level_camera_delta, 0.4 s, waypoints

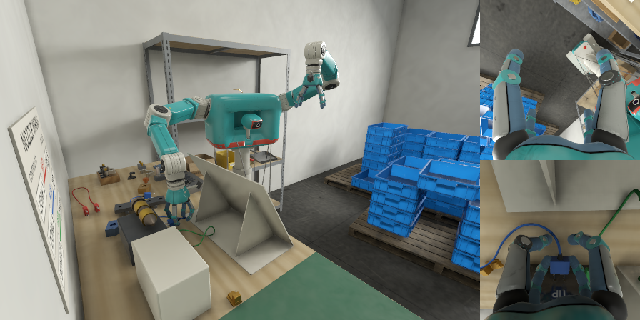R -222 459 741, 2 100 2, -11 2 -99, 39, tips 0 -25 123, 25 0 123, 0 28 124, -28 0 124. L 307 77 1026, 0 100 0, -92 0 -38, 126, tips 0 73 123, 73 0 123, 0 -73 123, -73 0 123. Base. Camera 510, 0 30 95, 100 1 0

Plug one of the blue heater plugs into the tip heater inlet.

R486500492498500502485t500500500i500500500m500464480r536500479 L500500500 B500500500
